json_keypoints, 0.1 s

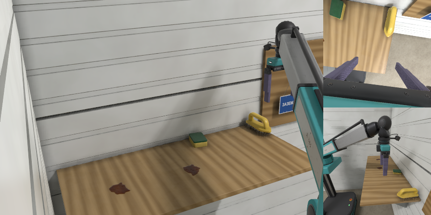R 717 -401 246, 0 0 -100, 0 -100 0, 128. Camera -279 533 691, 87 -35 -34, -39 -92 -5
{"arm": {"points": [717.3, -401.0, 366.1, 717.4, -327.0, 246.1, 717.3, -475.0, 246.1]}}

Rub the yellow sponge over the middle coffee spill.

{"arm": {"points": [717.3, -401.0, 366.1, 717.4, -328.5, 246.1, 717.3, -473.5, 246.1]}}
